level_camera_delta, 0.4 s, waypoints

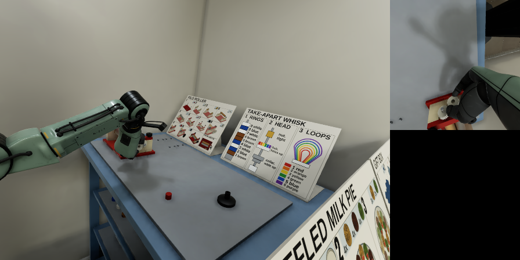R -197 293 751, 1 36 93, -38 87 -33, 14, tips 20 32 149, 21 77 150, 8 54 76, -13 51 67. Base. Camera 370, 3 25 97, 99 -13 0

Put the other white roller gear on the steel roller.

R498503502502499502486t502518495i503482495m500500500r500500500 B500500500
